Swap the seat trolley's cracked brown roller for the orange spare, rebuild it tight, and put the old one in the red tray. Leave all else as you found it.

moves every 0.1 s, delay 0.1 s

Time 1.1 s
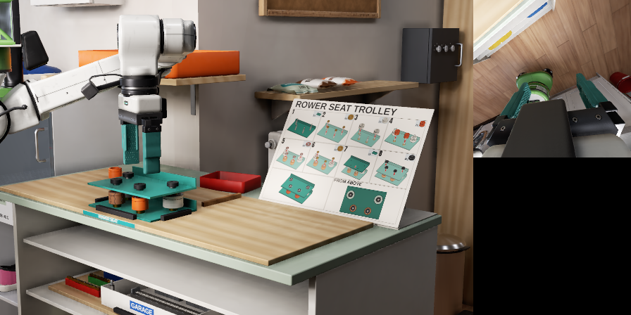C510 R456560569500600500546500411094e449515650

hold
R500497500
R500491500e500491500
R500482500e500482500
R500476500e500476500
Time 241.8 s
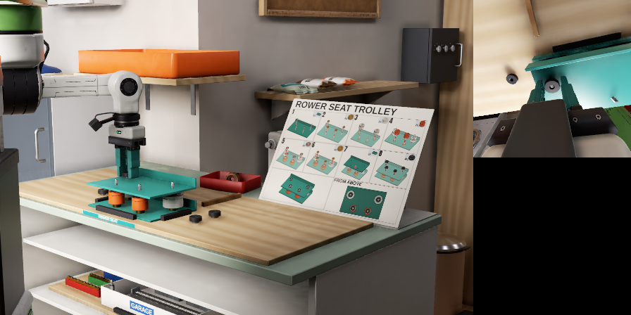C510 R429592707500600500579500439035e351533682

R501500500500442500500e501504500
R500500500500442500500
R500499500500441500500e501503500
R500499500500441500500
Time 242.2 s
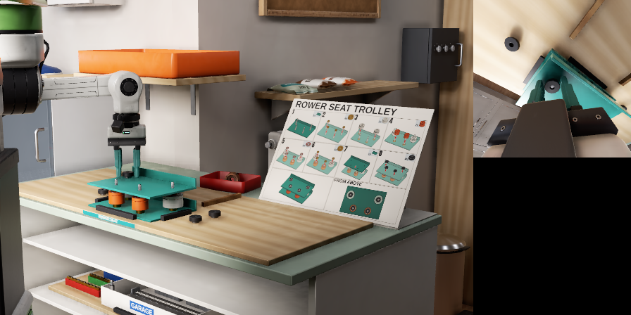C510 R429592707500600500598500519035e351535682

R500499499500441500500
R500500499500441500500e499505499
R500500500500441500500
R500500500500446500480
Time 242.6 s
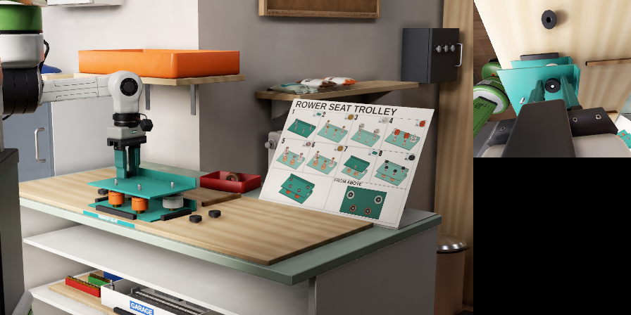C510 R429592707500600500551500586035e351537682

R500500500500465500500
hold
hold
R500499500500500500500
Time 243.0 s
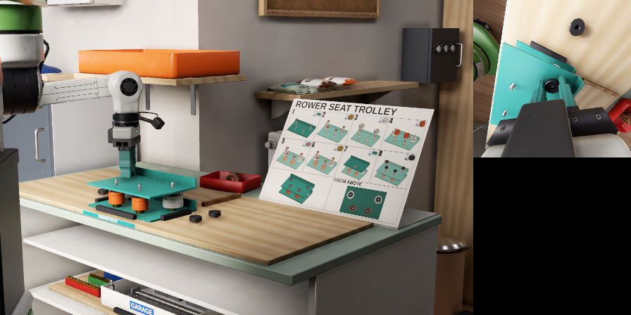C510 R429592707500600500512500599027e351540682

hold
R500499500500504500500
R500499500500523500500e500494501
R500499500500545500500
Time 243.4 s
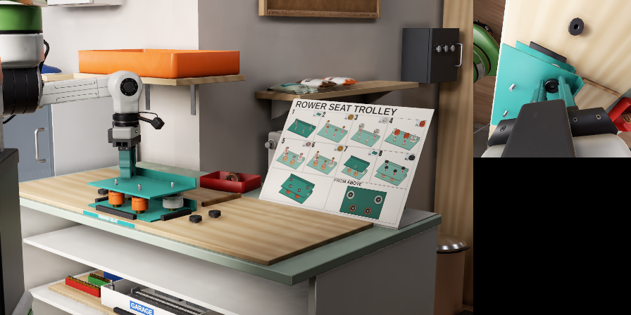C510 R429592707500600500517500599027e351540682

R500500500500556500500e499491501
R500500500500558500500
R500500499500559500500
R500500499500559500500e498494500
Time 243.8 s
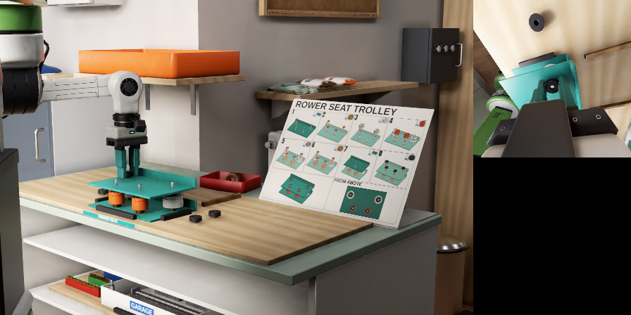C510 R429592707500600500582500557027e351536682

R500500499500559500500
R500500499500559500500
R500500500500559500500e501494501
R500500500500559500500
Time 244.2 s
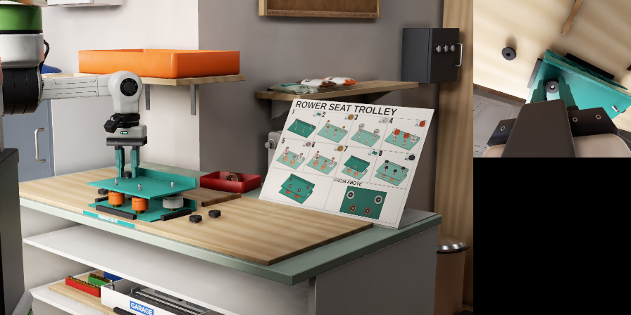C510 R429592707500600500599500487027e351535682

R500500500500559500500
R500500499500559500500e499496500
R500500499500558500500
R500500499500558500500e499494500
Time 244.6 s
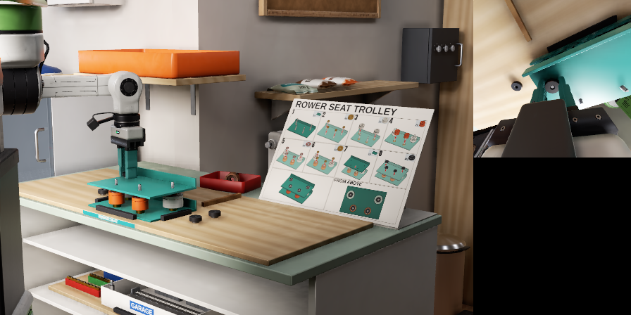C510 R429592707500600500547500412027e351533682

R500500500500559500500
R500500500500559500500
R500500500500559500500e502497501
R500500500500559500500
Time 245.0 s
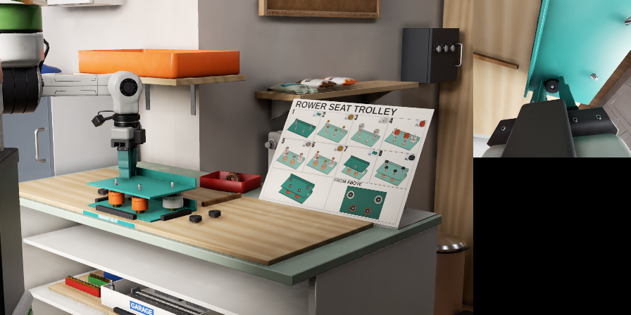C510 R429592707500600500475500403027e351531682

R500500500500559500500e502496501
R500500500500559500500
R500500500500559500500e502495501
R500500500500558500500
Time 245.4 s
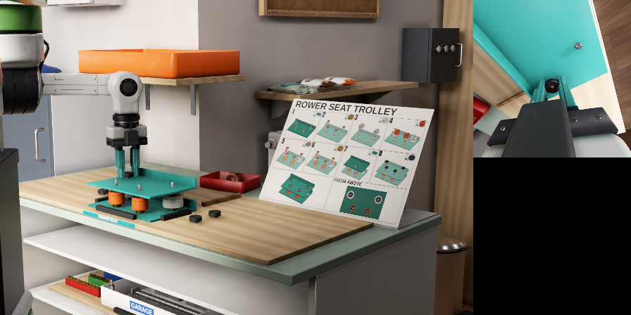C510 R429592707500600500407500464027e351530682

R500500500500558500500
R500500500500559500500e502496501
R500500500500559500500
R500500500500555500510
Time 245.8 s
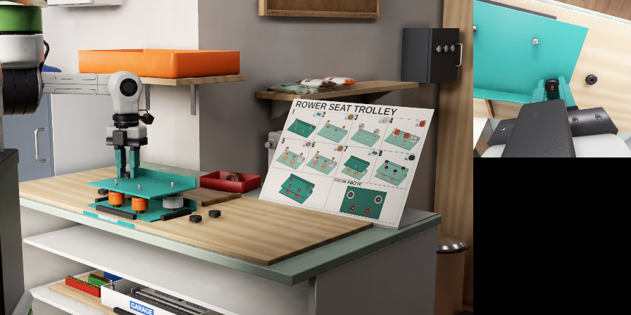C510 R429592707500600500407500536027e351529683

R500500500500535500508
R500500500500514500500
hold
hold
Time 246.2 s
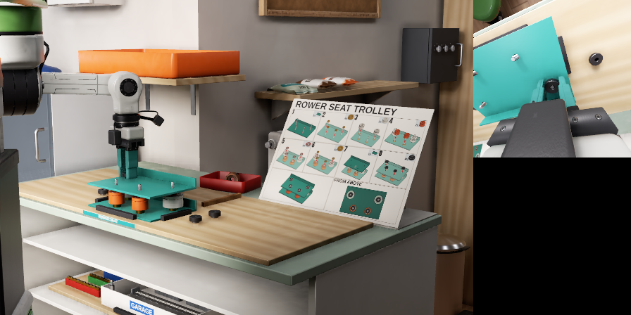C510 R429593707500600500438500578032e351529683

hold
R500499499500496500500
R500499499500476500500e500497500
R500499500500454500500
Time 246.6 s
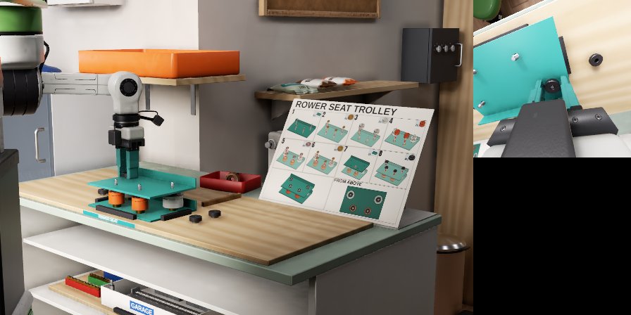C510 R429593707500600500436500577035e351529683

R500500500500442500500
R500501500500439500500e500501500
R500499500500439500500
R500499500500440501500
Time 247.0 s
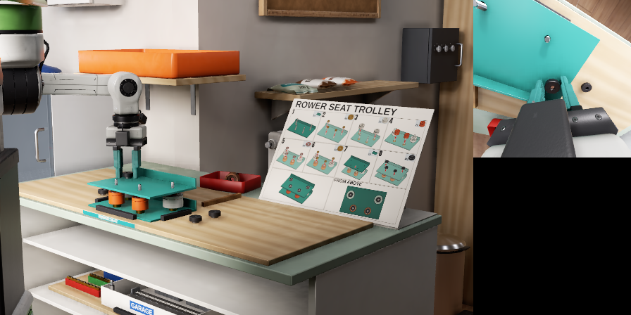C510 R429593707500600500400500502035e350529682

R500500499500440500500e501504500
R500500500500439500500
R500500500500439500500e500501500
R500500500500439500500
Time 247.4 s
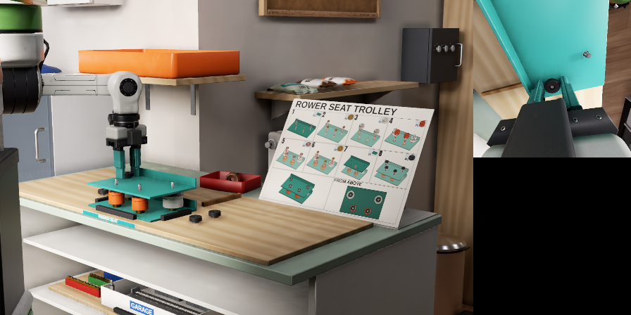C510 R429592707500600500434500425035e350531682

R500499499500440501500
R500499500500440500500e500501500
R501500500500439500500
R500499500500439500500
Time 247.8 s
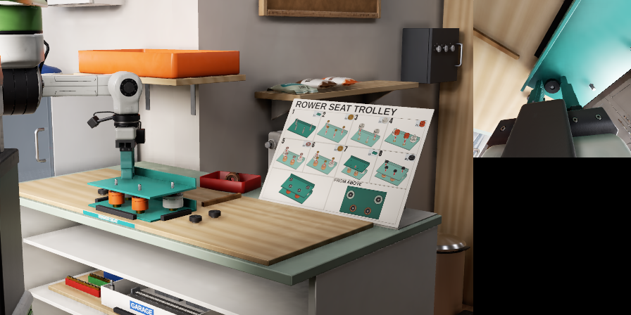C510 R429592707500600500515500401035e351532682

R500500499500439500500e501504500
R500500500500440500500
R500500500500440500500
R500500500500443500480e501503500
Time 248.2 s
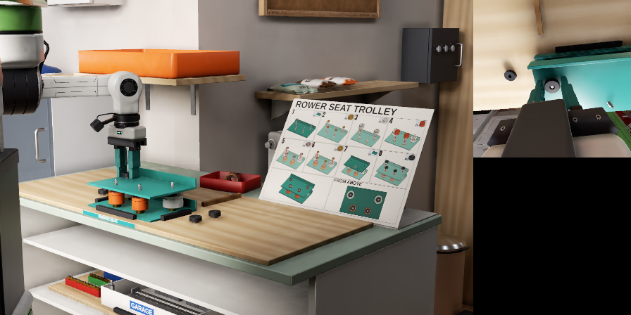C510 R429592707500600500579500439035e351533682

R500499499500463500500
R500499500
R500500500500498500500
hold
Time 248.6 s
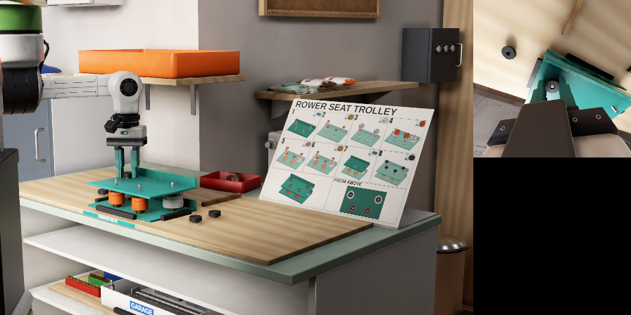C510 R429592707500600500599500489027e351534682

hold
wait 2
R500500500500524500500
R500500500500547500500
R500500500500557500500e501494501
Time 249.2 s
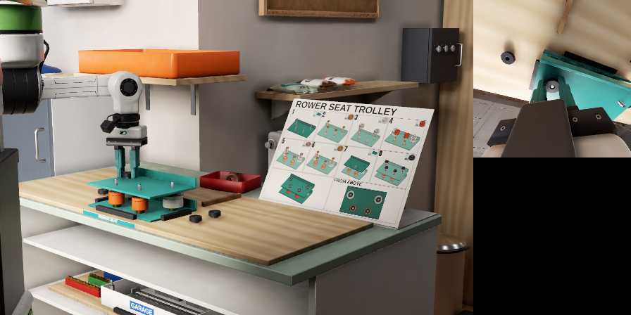C510 R429592707500600500594500467027e351534682

R500500500500558500500
R500500500500559500500
R501500500500559500500e502496501
R501500500500559500500
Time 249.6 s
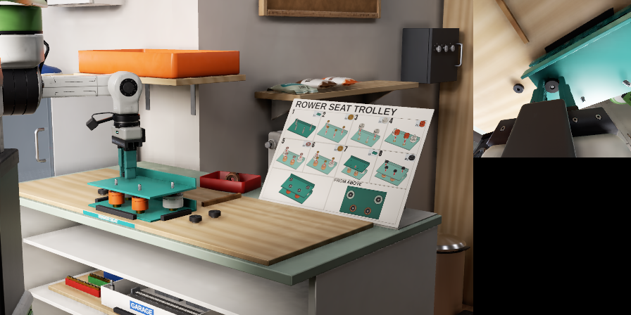C510 R429592707500600500539500408027e350533682

R501500500500559500500e502496501
R500500500500559500500
R500500499500559500500e502495501
R501500499500558500500
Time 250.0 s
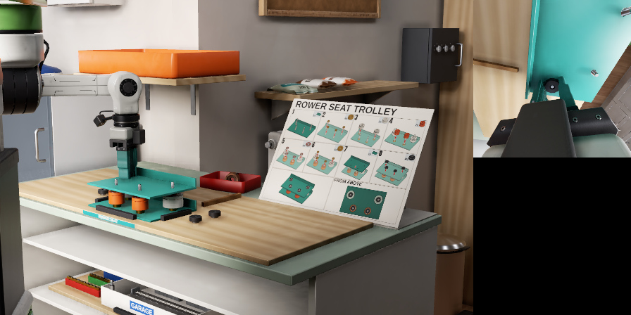C510 R429592707500600500466500406027e350531682

R501500499500558500500
R501500499500559500500e502496501
R500500499500559500500
R500500499500559500500
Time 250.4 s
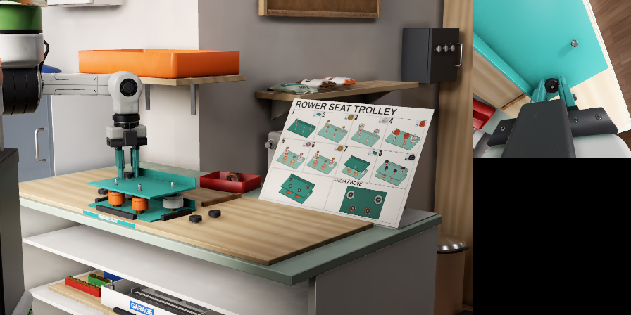C510 R429593707500600500407500462027e351530682

R500500499500559500500e500497500
R500500499500559500500
R500500499500556500500
R500500499500537500500
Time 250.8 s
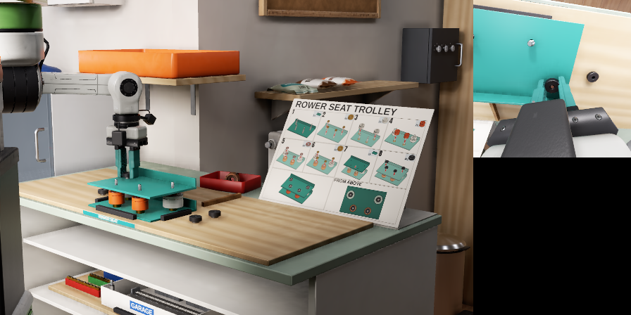C510 R429593707500600500410500543027e351529683

hold
hold
hold
R500500499500503500515
hold
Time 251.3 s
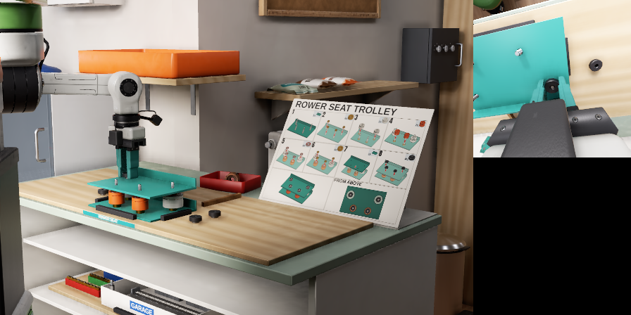C510 R429593707500600500427500569027e351529682

hold
hold
hold
hold
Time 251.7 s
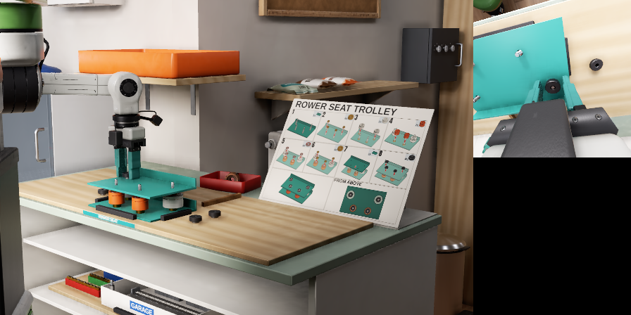C510 R429593707500600500428500570042e351529682

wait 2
R500495500500498500500
R500489500500494500500e501490501
R499485501500484500500
R498484502500473500500
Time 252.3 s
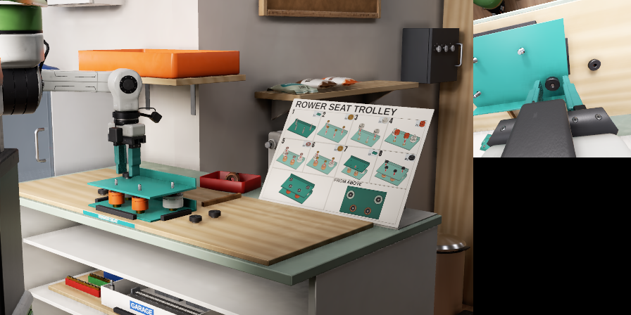C510 R429590707500600500425500566042e351527683

R493486507500462500500
R487492512500454500500e494495497
R483495517500449500500e492496496
R480496519500447500500e490497495
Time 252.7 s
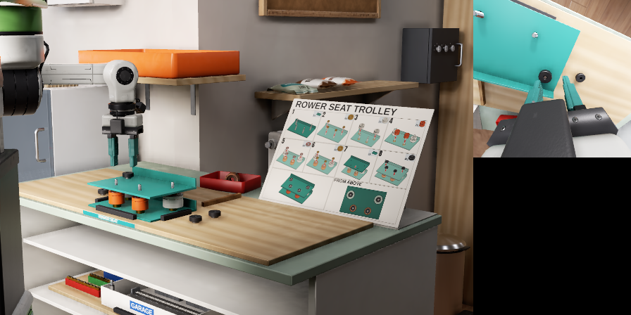C510 R426585711500600500401500514042e349525682

R479498520500446500500e490499495
R478499520500446500500e490499495
R479501520500446500500e492501496
R479504520500446500500e492502496
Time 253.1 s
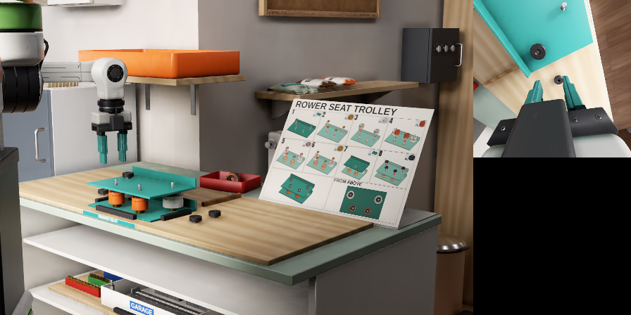C510 R417585719500600500420500440042e345524680

R482508517500446500500e495502498
R486513513500446501500
R491523508500448501500
R496531503500453500500
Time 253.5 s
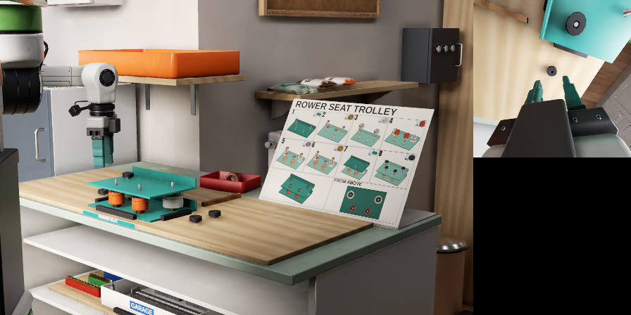C510 R410589726500600500485500401042e343525679

R499528501500466500500e500515499
R500520500501479500500
R501510499
R500504499500497500500
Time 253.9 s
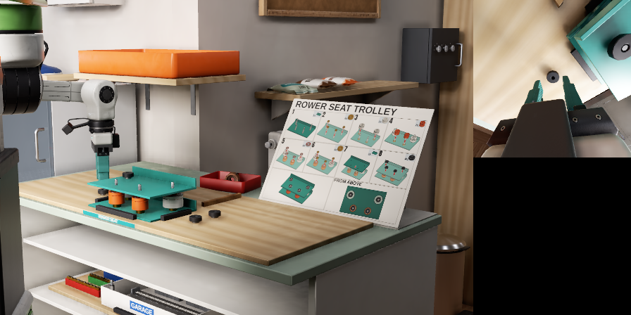C510 R410599726500600500527500404042e343532678

hold
hold
R501503500
R501508500
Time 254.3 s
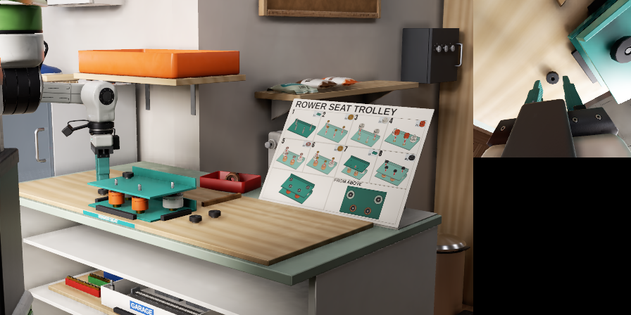C510 R409600726500600500529500404042e343533678

R500514499
R500516499
R500514499
R500509500
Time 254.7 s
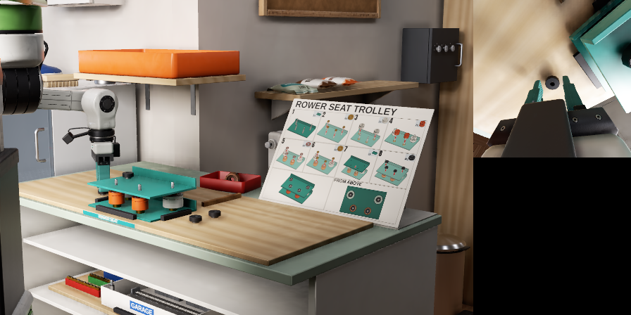C510 R410606726500600500529500404042e343536678

R500504500
hold
hold
R500500500500500500473
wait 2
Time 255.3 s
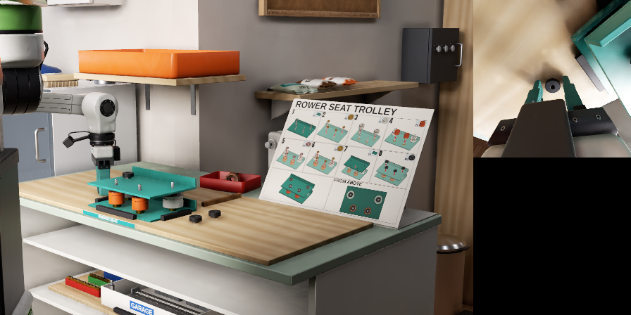C510 R410608726500600500529500404042e343537678

hold
hold
hold
hold
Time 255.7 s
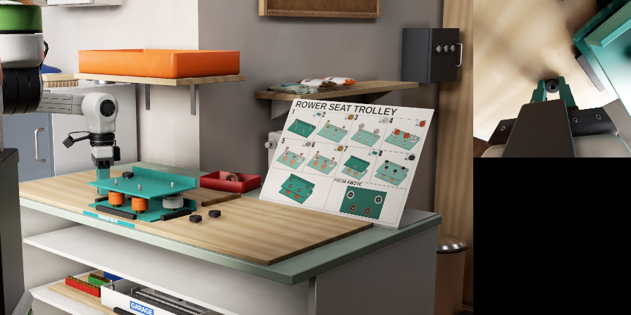C510 R410608726500600500529500404027e344537678

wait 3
R500493500500498500500
R500485500500493500500e499490501
R500474500500479500500e498484501
R500466499500465500500e498481501
R500462499500454500500e499481501
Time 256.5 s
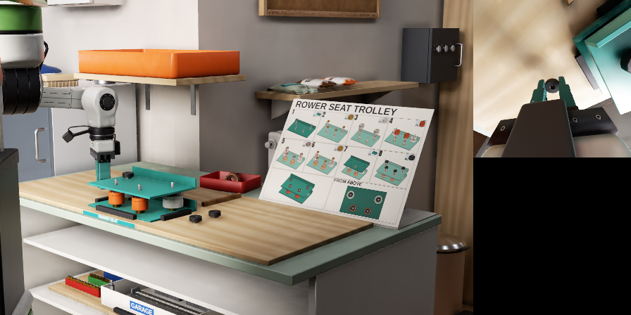C510 R410604726500600500536500407027e343534678

R501464497500447500500e498481500
R504471490500444500500
R508480480500445500500
R512487472500447500500e496493498
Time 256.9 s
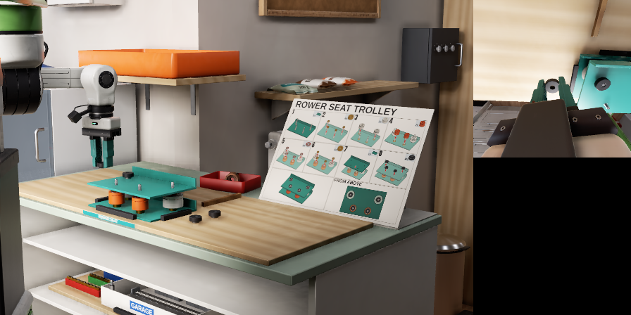C510 R410589725500600500587500451027e342526678

R514494466499448500500e497495499
R515497463499448500500e496498498
R515499462499449500500e498501499
R514500463500450500500e499501500
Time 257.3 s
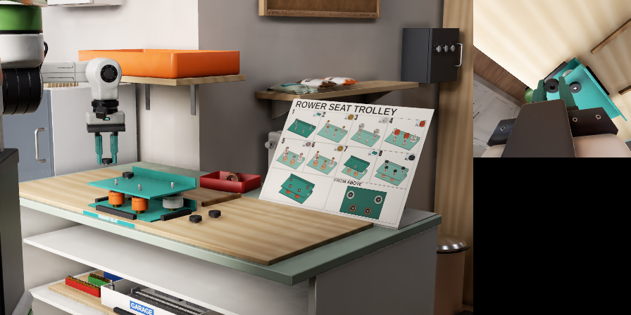C510 R416584711500600500594500534027e341524677

R514500464500450500500e501501501
R514501465500451499500e503501502
R514502466500453499500e505501504
R512505471499461500500
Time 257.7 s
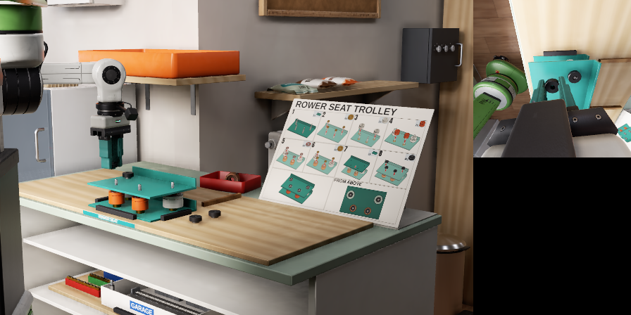C510 R421584698500600501556500583027e341525678

R508507482499475500500
R504507491500488500500
R501503497500495500500
hold
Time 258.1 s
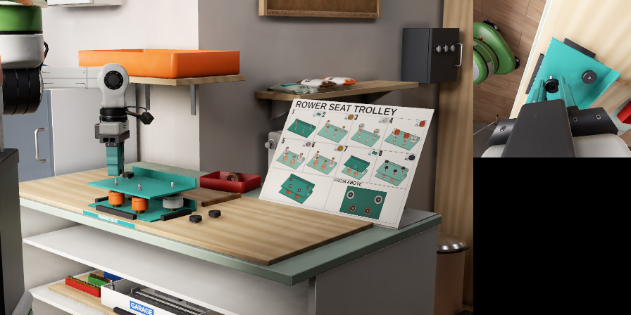C510 R425587687500600500512500599027e343526679

hold
hold
R500502500
R499505500
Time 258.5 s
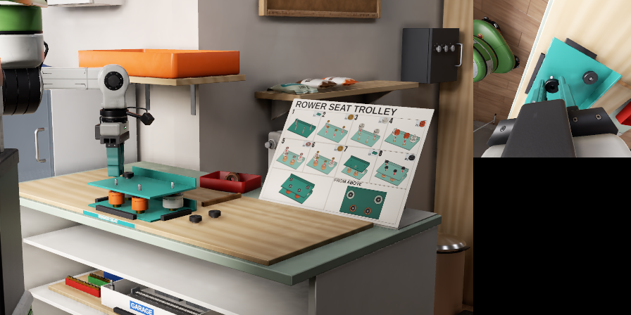C510 R425587687500600500510500599027e343527679

R499508500500501500500
R500509500500503500500
R501508500500512500500
R501506500500521500500
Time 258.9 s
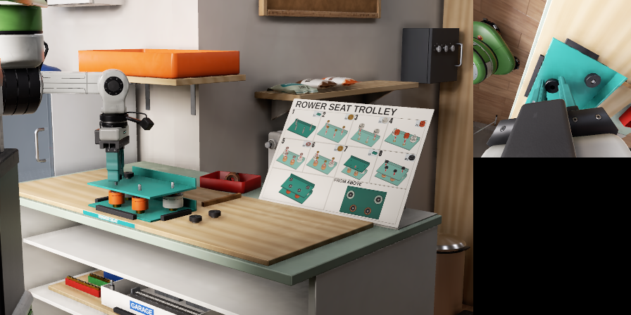C510 R425590687500600500514500599027e343529679

R500503500500523500500e499497500
R501502500500524500500
R501502500500537500500
R501502500500552500500e499500500
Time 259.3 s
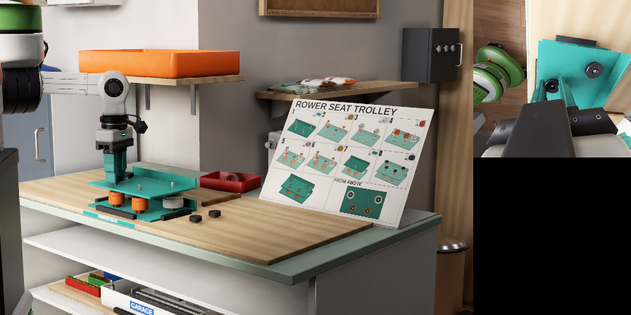C510 R425591687499600500547500588027e343528679

R501502500500560499500
R500502500500562500500e499495500
R500502500500563500500
R500502499500563500500
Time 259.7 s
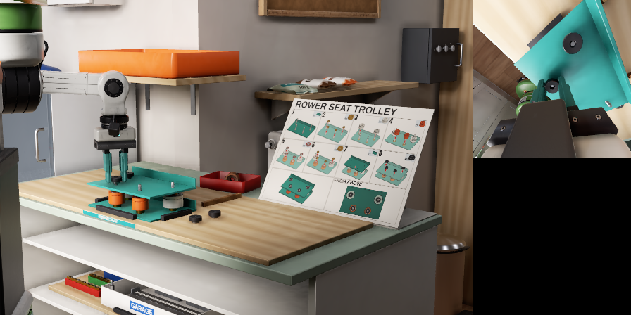C510 R425591687500600500594500533027e343527679

R500502499500562500500e500498500
R500502499500562500500
R500502499500562500500e500497500
R500502500500563500500
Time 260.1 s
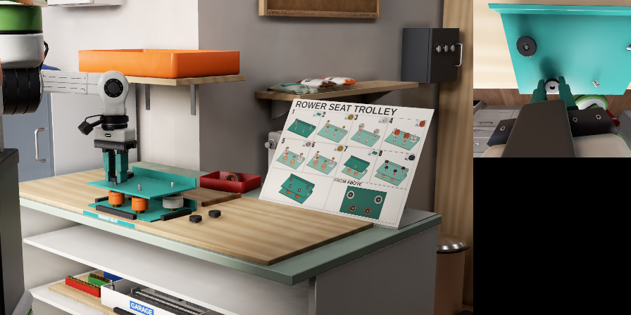C510 R425591687500600500579500439027e343526679

R500502500500563500500e501496501
R500502500500562500500
R499502500500562501500
R499502500500563501500e501500501
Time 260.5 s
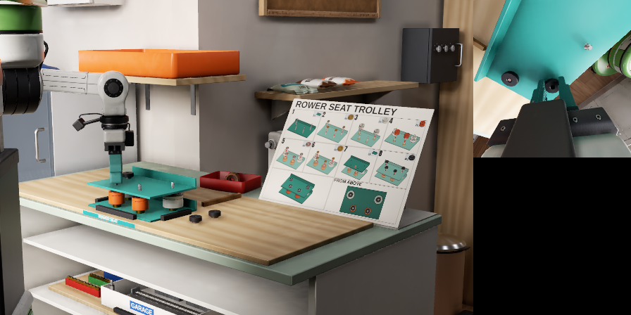C510 R425591687500600500502500400027e343524679

R499502500500563500500
R499502500500562500500e501496500
R499502501500562500500
R500502501500562500500
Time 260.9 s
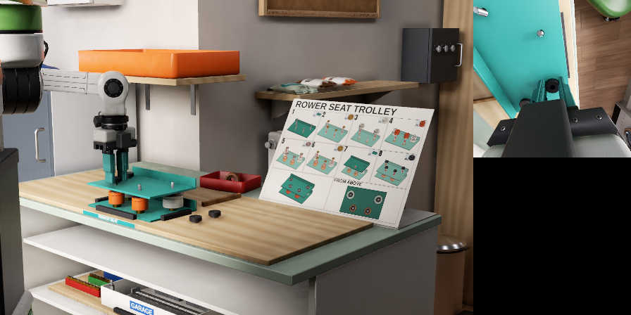C510 R425591687500600500423500436027e343524679

R500502501501562500500e500498500
R500502501501563500500
R500502501500563500500
R500502501500562500500e501500501
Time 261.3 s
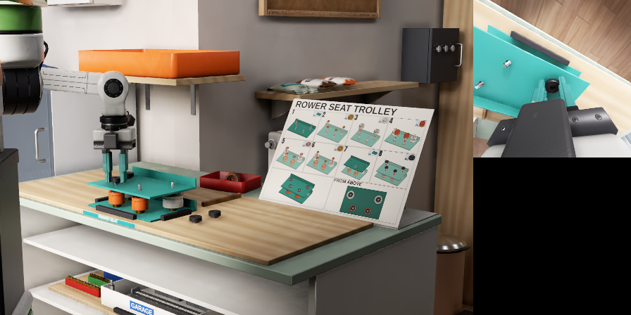C510 R425591687500600500402500520027e343523679

R500502501501562500500
R500502501500558500500
R500502501500538500500
hold
